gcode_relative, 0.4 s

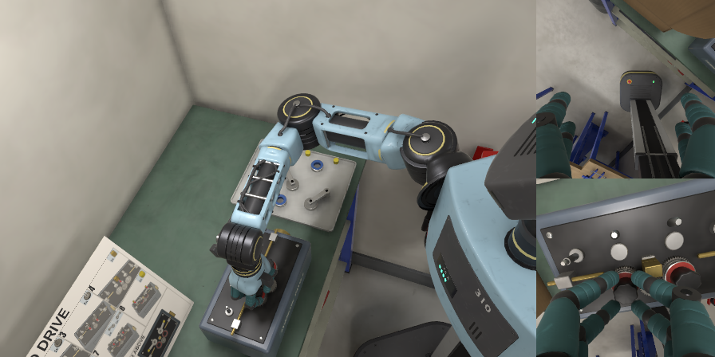R 442 -198 1004, 0 0 -100, -73 -68 0, 12, tips 19 -14 131, 19 14 131, -19 14 131, -19 -14 131. L 379 162 1217, 0 0 -100, 0 -100 0, 112, tips 19 66 131, 19 -66 131, -19 -66 131, -19 66 131. Base. Camera 419 207 1978, -7 -57 -82, -96 25 -10

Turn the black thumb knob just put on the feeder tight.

T1 G91 G1 X0.0 Y0.0 Z0.0 A0.0 B0.0 C0.0 S2.4
T1 M100 (thumb) 0.0 5.0 0.0
T1 M100 (index) 0.0 -5.0 -0.1
T1 M100 (middle) 0.0 -4.1 0.0
T1 M100 (ring) 0.0 5.3 -0.1
